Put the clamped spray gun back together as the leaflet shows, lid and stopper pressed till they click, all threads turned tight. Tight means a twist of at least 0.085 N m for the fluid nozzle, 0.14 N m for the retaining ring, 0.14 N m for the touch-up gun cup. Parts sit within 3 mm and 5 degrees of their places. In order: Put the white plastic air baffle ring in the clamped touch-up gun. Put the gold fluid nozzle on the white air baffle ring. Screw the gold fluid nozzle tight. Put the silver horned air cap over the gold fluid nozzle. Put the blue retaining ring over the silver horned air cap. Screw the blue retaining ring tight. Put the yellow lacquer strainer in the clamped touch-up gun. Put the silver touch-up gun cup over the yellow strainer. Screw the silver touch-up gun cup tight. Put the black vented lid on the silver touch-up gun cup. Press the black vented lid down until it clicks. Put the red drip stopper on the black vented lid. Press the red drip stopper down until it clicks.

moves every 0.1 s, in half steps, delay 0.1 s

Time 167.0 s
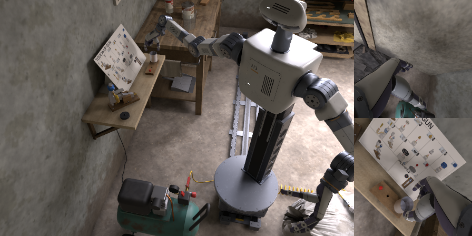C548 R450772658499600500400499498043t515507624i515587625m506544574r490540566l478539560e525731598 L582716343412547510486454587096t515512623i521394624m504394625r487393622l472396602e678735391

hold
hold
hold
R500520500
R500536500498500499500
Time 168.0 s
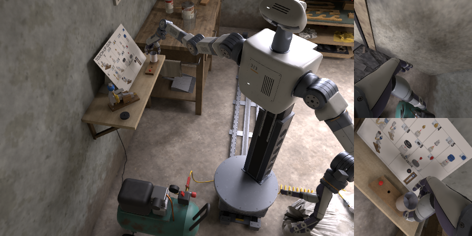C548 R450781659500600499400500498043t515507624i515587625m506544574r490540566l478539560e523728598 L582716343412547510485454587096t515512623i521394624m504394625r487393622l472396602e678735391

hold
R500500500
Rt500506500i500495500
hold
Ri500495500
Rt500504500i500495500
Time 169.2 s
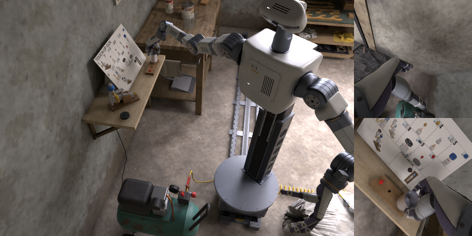C548 R450783659500600500400500498031t515514624i515577626m506544574r490540566l479539560e523728598 L582716343412547510485454587096t515512623i521394624m504394625r487393622l472396602e678735391

Rt501514498i501486497m500500497l501500497
Rt501516498i501485497m500500497r500500497l501500497
Rm500500497r500500497
Rm500500497r500500497l501500498
Rm500500497r500500497l500500498
hold
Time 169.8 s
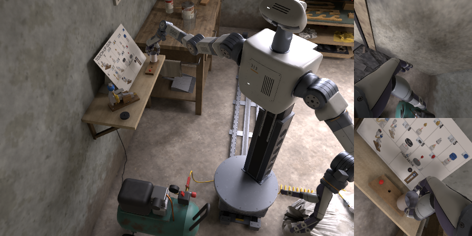C548 R450783659500600500400500498030t515515624i515576625m506544569r490540561l479539555e523728598 L582716343412547510485454587096t515512623i521394624m504394625r487393622l472396602e678735391

R500492500m500500497r500501497l500500498
R498478499
R495468489500496500500m500500497r500501498l500501498
R489466470500490500500
R482468443500480500500
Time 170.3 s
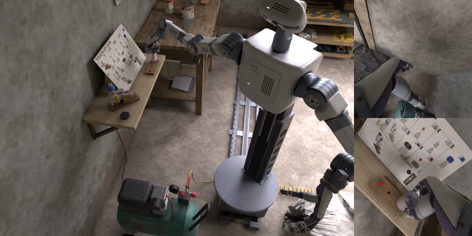C548 R450779658500600500400500496030t515515624i515576625m506544565r490541558l479540552e523728598 L582716343412547510485454587096t515512623i521394624m504394625r487393622l472396602e678735391

R471466417500470500500t500516498m500501498r499501499l500501499
R463466397500464500500
R459464392500462500500
R460466388498460499500r500502499l500501499
R462464389498460499500
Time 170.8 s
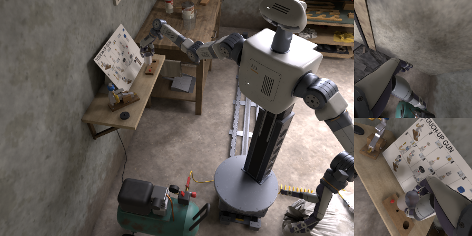C548 R442771636500600501404500471030t515515624i515576625m506545562r490542556l478541551e523736593 L582716343412547510485454587096t515512623i521394624m504394625r487393622l472396602e678735391

R462464389497460500500
R460464390497460500500
R459464389497458500500
R459464389499458502500
R460464388499460502500
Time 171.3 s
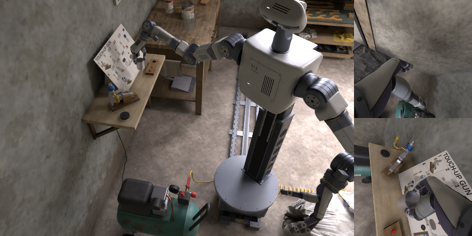C548 R433762610500600500420501440030t515515624i515576625m506545562r490543556l478542550e517737588 L582716343412547510485454587096t515512623i521394624m504394625r487393622l472396602e678735391

R460464390497460500500
R460462390498460499500
R460462390498460499500
R460464390499462502500
R460464390497460500500
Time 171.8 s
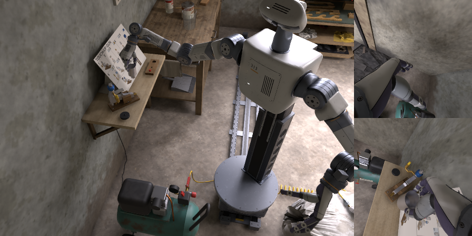C548 R423754583501600500444501417030t515515624i515576625m506545562r490543556l478542550e507733582 L582716343412547510485454587096t515512623i521394624m504394625r487393622l472396602e678735391

R460464390497460500500
R459462392497460500500
R460466390499462502500e435458439
R459470389499462502500
R460478390500462500500
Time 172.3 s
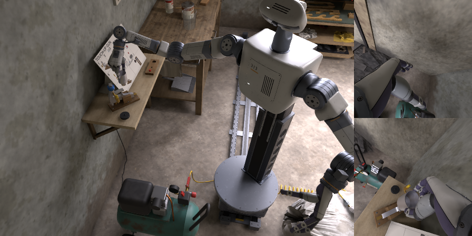C548 R414745556500600500474500404030t515515624i515576625m506545562r490543556l478542550e494723572 L582716343412547510485454587096t515512623i521394624m504394625r487393622l472396602e678735391

R463486397500464500500
R473496421500472500500
R483510451499484502500
R492516480499492502500
hold
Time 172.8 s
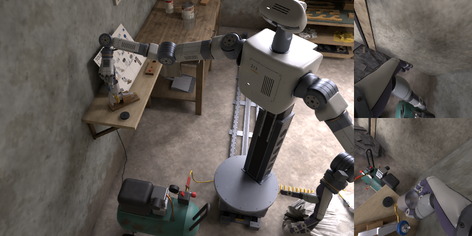C548 R407744537500600500497500400030t515515624i515576625m506545562r490543556l478542550e482712556 L582717343412547510485454587096t515512623i521394624m504394625r487393622l472396602e678735391

hold
hold
hold
R500500500
R500504500
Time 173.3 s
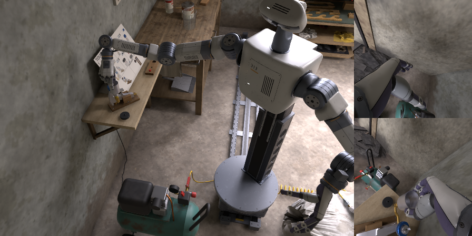C548 R407745537500600500498500400030t515515624i515576625m506545562r490543556l478542550e482712555 L582716343412547510485454587096t515512623i521394624m504394625r487393622l472396602e678735391

R500508500498502499500
R500512500
R500512500
R500512500
R500512500
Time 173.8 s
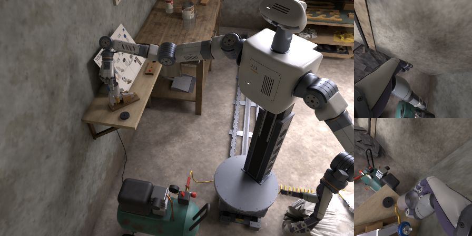C548 R407747537500600499497499400030t515515624i515576625m506545562r490543556l478542550e482713555 L582716343412547510485454587096t515512623i521394624m504394625r487393622l472396602e678735391

R500512500
R500512500
R500512500
R500512500
R500510500
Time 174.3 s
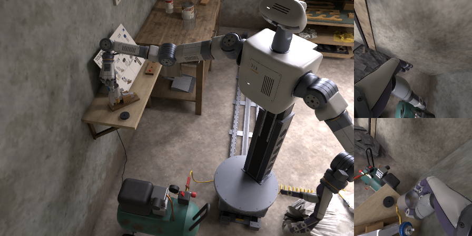C548 R407750537501600499497499400030t515515624i515576625m506545562r490543556l478542550e483714555 L582716343412547510485454587096t515512623i521394624m504394625r487393622l472396602e678735391

R500510500
R500500500
hold
Rt503516497i502486498
hold
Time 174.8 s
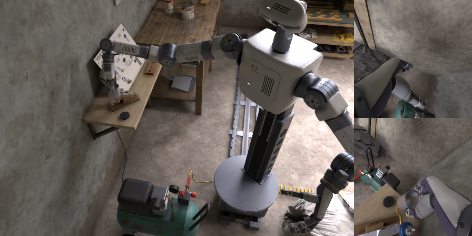C548 R407751537500600499497499400030t514516624i515576625m506545562r490543556l478542550e483714555 L582716343412547510485454587096t515512623i521394624m504394625r487393622l472396602e678735391

hold
hold
hold
R498502499
R500504500
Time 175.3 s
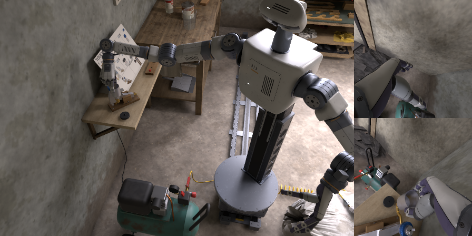C548 R407751537501600499497499400030t516516624i515577625m506545562r490543556l478542550e483714555 L582716343412547510485454587096t515512623i521394624m504394625r487393622l472396602e678735391

R501506498
R501506498
R500504500t500515498i501484498
hold
R500504500
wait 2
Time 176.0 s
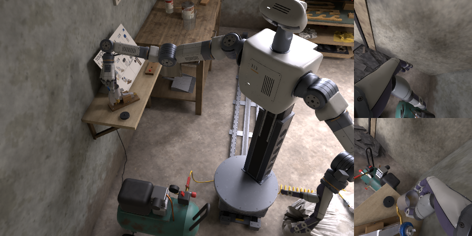C548 R407752537500600499497499400030t515516624i515576626m506545562r490543556l478542550e483714555 L583716343412547510485454587096t515512623i521394624m504394625r487393622l472396602e678735391

R499504502501524498500
R497502500503552500500
R499502502502582501500t501515498i502486498
R499502502502604501500
R499502502500620500500e565592522
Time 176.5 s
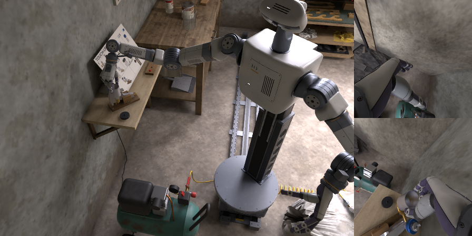C548 R407752537500600500460500408030t515516624i515576626m506545562r490543556l478542550e488724560 L583716343412547510485454587096t515512623i521394624m504394625r487393622l472396602e678735391

R499502502500628500500
R499502502500632500500
R499502502502632501500
R499502502502632501500e505534445
R499502502502632501500
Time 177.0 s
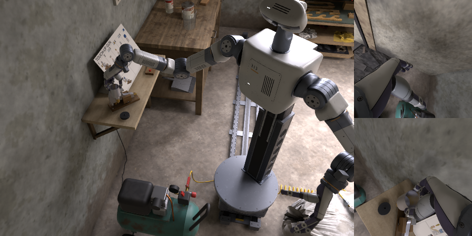C548 R407752537500600500401500489030t515515624i516576626m506545562r490543556l478542550e500741561 L583716343412547510485454587096t515512623i521394624m504394625r487393622l472396602e678735391

R499502502501634498500
R499502502501630498500t501512498i500489498
R500502500503614500500t500505499i500495499
R500502500503586500500t500499500i500501500
R502502501501552498500t501498500i501503500
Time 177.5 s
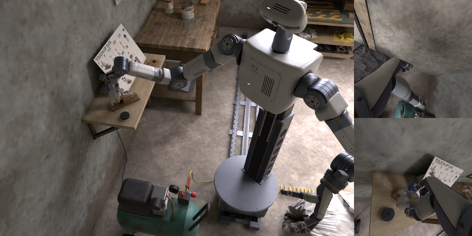C548 R407752537499600500439500579031t514514624i515576626m506545562r490543556l478542550e494741541 L582716343412547510485454587096t515512623i521394624m504394625r487393622l472396602e678735391

R502500501501522498500t501496500i501505500
R499500502501486498500t501495500i500507500m500499504r500498504l500499503
R499500502501456498500i499505500m500499506
R499502502500420500500t500499500r500498507l501498506
R500500500500392500500m500500506r500500504l501499503e538528584
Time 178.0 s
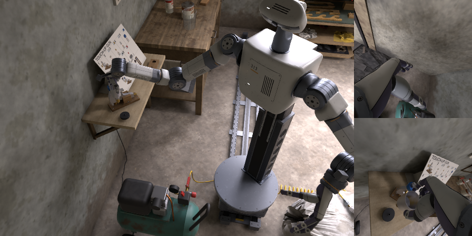C548 R407752537501600500437500578040t515509624i515584626m506544567r490541559l478541553e493740539 L582716343412547510485454587096t515512623i521394624m504394625r487393622l472396602e678735391

R500500500500374500500m500500506r500500504
R499498502497368500500m500500505r500500502l501499503
R500500500497368500500i500499500m500500503r500500502
R500498500497370500500r500500502
R500500497497368500500l500500502
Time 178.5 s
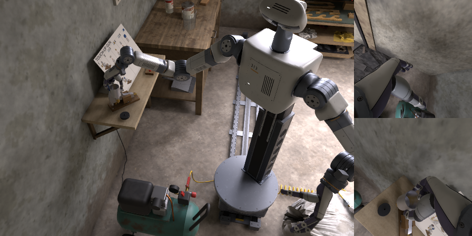C548 R407752537501600501401501485039t515510624i515584626m506543574r490541564l479539558e500743558 L583716343412547510486454587096t515512623i521394624m504394625r487393622l472396602e678735391

R498498499497370500500t500504500i500497500r500499501
R498498499497372500500t500505500i500496500r500499501e448428497
R500498500497376500500t500505500i500496500
R501498498497392500500t500504500i500495500
R500498500497414500500t500499500i500495500
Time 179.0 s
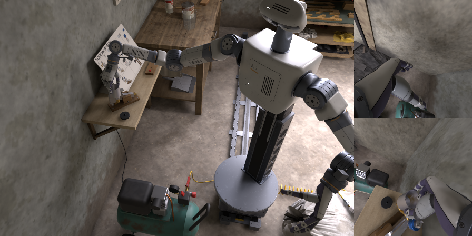C548 R407752537501600501464501407033t515514624i515579626m506543574r490540566l479539560e491728562 L582716343412547510485454587096t515512623i521394624m504394625r487393622l472396602e678735391

R500498500499444502500t500499500i500499500
R500498500500474500500t500505500i501495499m500500499r500500499l500500499
R502500501500506500500t500511499i501490498m500500497r500500497l501500497
R502500501500538500500t500514499i501487498
R500502503500570500500t501513498m500500497r500500497
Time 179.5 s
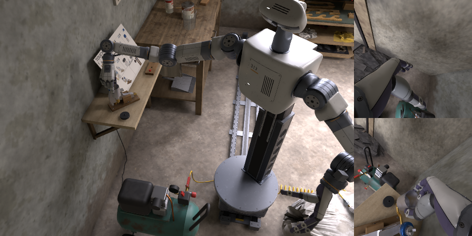C548 R407752537500600500491500400031t514514624i515576625m506543572r490540564l479539558e483715556 L582716343412547510485454587096t515512623i521394624m504394625r487393622l472396602e678735391

R500500503500596500500t502514498i501487498m500500497r500500497l501500497
R499500502500614500500m500500497e566588532
R500500500500624500500m500500497r500500497
R500500500500628500500m500500497r500500497l500500498
R500500500500632500500e529552477
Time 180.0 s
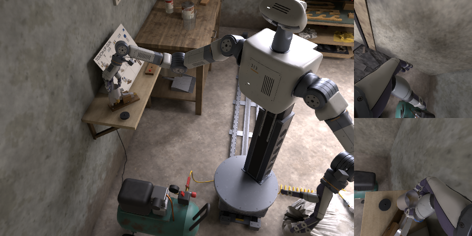C548 R407752537500600500419501441030t515516624i515577625m506544568r490540560l480539555e497735565 L583716343412547510485454587096t515512623i521394624m504394625r487393622l472396602e678735391

R500500500500632500500m500500497r500501497l500501498
R500500500500632500500
R498500499501632498500
R498500499501632498500m500501498r499501499l500501499
R498500499503620500500t501508499i501493499m500501499r500501500
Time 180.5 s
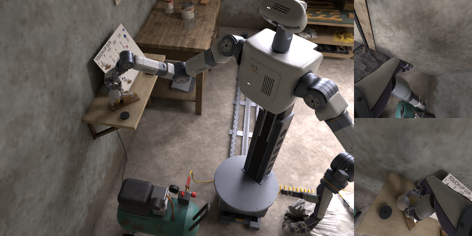C548 R407752537500600499411501545030t515515624i515576625m506544564r491541557l479540552e499743554 L583716343412547510485454587096t515512623i521394624m504394625r487393622l472396602e678735391

R500500500503598500500t500501500i500499500m500500501r500499500l500500501
R500500500501566498500t501499500i500503500r500499500l500499501
R500500500501534498500t501497500i500505500
R500500500501500498500t501496500i500505500
R500500500501468498500
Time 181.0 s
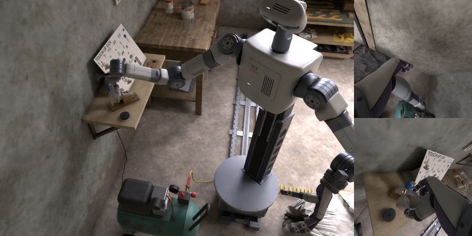C548 R407752537499600500453500588035t514512624i515580625m506544565r490540557l478540553e492738538 L582716343412547510485454587096t515512623i521394624m504394625r487393622l472396602e678735391

R499500502498434499500t500499500i500503500m500500502r500500502l501500502
R499500502498402499500m500499505r500500504l501499502
R499500502500380500500m500500506r500499504l500500505
R500500500500370500500m500500506r500501505l500500504
R500500500499368502500m500500505l500500502
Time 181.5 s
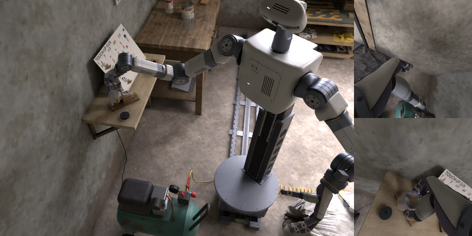C548 R407752537501600501407500537038t515510624i515583625m506543570r490539561l479539556e497743550 L582716343412547510485454587096t515512623i521394624m504394625r487393622l472396602e678735391

R498498499497368500500m500500503r500501503l500500502
R498500499497368500500r500500502
R498498499498370499500
R498500499497370500500t500505500i500495500r500500501l501500501
R498498499497374500500
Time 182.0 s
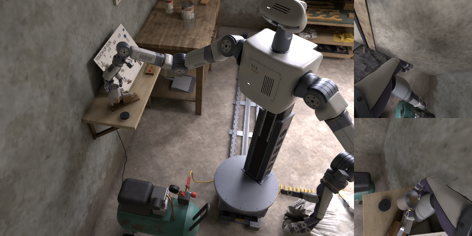C548 R407752537501600501424501435038t515510624i515583625m506543574r490540565l478539559e498736565 L582716343412547510485454587096t515512623i521394624m504394625r487393622l472396602e678735391

R501500498497384500500t500505500i500495500
R501496498497404500500t500504500i500495500
R501498498498430499500t500499500i500495500
R500498500500462500500t500501500i500499500
Rt500506499i501494499m500500499r500500499l500500499
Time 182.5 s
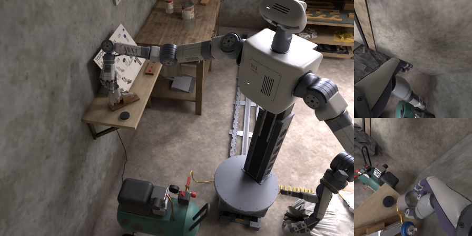C548 R407752537501600500494500400032t515513624i515577625m506543574r490540566l479539559e484716558 L582716343412547510485454587096t515512623i521394624m504394625r487393622l472396602e678735391

Rt500513499i501491499m500500497r500500497l500500497
R502500501500500500500t500514498i502488498
Rt500514498i502486498m500500497r500500497
Rm500500497r500500497l501501498
Ri501486498m500500497l501501498
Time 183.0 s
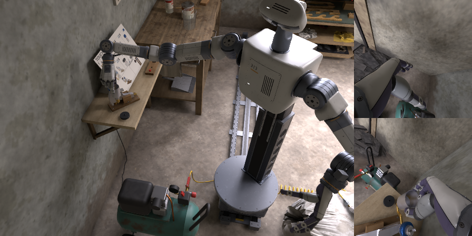C548 R407752537500600500497500400029t515516624i515577625m506543570r490540562l479539556e483714556 L582716343412547510485454587096t515512623i521394624m504394625r487393622l472396602e678735391

R500498500500518500500m500500497r500500497l501501498
R500498500500542500500m500500497r500500497l500500498
R502498501500572500500e552582544
R502498501500598500500m500500497r499501497l500500498
R502500501500616500500
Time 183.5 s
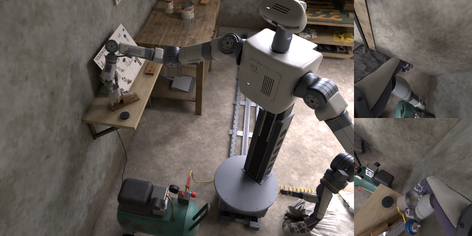C548 R407752537500600500465500406030t514515624i515577625m506543566r491540558l479540553e488722561 L582716343412547510485454587096t515512623i521394624m504394625r487393622l472396602e678735391

R500498500500624500500e559574520
R500498500500628500500m500501498r500501499l500501499
R500498500500632500500
R500500500502632501500
R500500500502632501500t502513498r500502499l500501499
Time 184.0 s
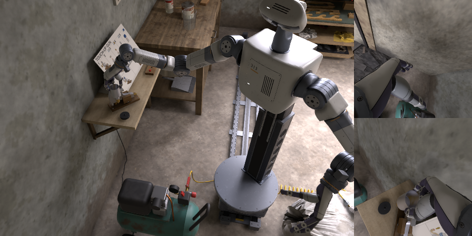C548 R407752537501600500401501484030t514516624i515577625m506544563r490542556l478541551e500739565 L582716343412547510485454587096t515512623i521394624m504394625r487393622l472396602e678735391

R500498500500632500500
R500498500500632500500
R500498500501618498500t501507499i501493499r500499500
R500498500503596500500t500501500i500501500l500499501
R500498500501564498500t500498500i500503500
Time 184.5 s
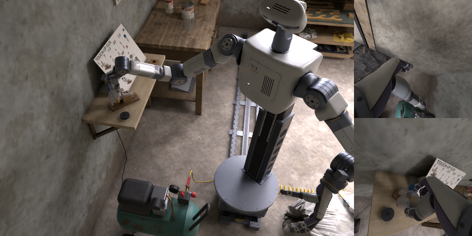C548 R407752537499600499436500577031t515514624i516576625m506544563r490543556l478542551e495741547 L582716343412547510485454587096t515512623i521394624m504394625r487393622l472396602e678735391

R500498500501530498500t501497500i500505500
R500500500501496498500t501496500i500505500
R500502500501464498500
R499502502500430497500m500499504r500499502l501499502
R499500502498400499500m500498507r500498506l501499505
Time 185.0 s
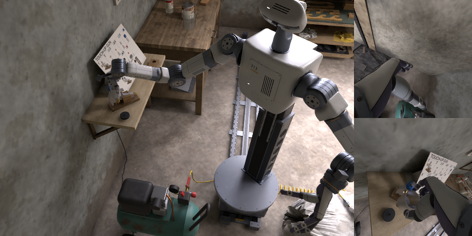C548 R407752537500600500440500580038t515510624i515582625m506544563r490542556l478541551e492739542 L582716343412547510485454587096t515512623i521394624m504394625r487393622l472396602e678735391

R499500502500380500500m500498507r500499505l501499505
R500498500499370502500m500500506l500499503
R500498500500368500500t500501500m500501505r500500502l500500502
R498498499497368500500r500500502l500500502
R498500499497370500500
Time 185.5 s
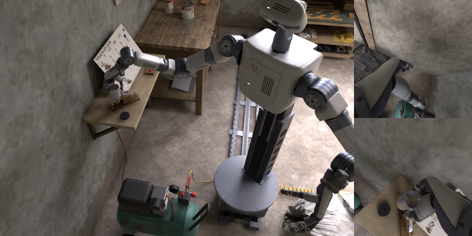C548 R407752537501600501400501492038t515510624i515583625m506543573r490541562l478539557e500741561 L583716343412547510486454587096t515512623i521394624m504394625r487393622l472396602e678735391

R498500499497368500500r500500502l500500502
R500498500497372500500t500505500i500495500m500500501r500500503l501500502
R500498500497376500500
R500498497497386500500t500505500i500495500
R500498497497406500500t500504500i499500500
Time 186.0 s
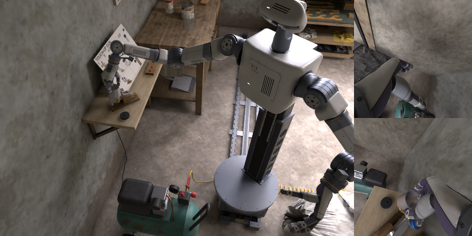C548 R407752537500600501459501409032t515514624i515579625m506543574r490541566l479539560e493728566 L582716343412547510485454587096t515512623i521394624m504394625r487393622l472396602e678735391

R501498498500432500500t500499500
R502498501500464500500t499504500i500495500m500500499r500500499l500500499
R500500500500496500500t499510499i501490499m500500497r500500497l500500497
R500500500500530500500t500514498i502487498
R499502502500560500500m500500497r500500497
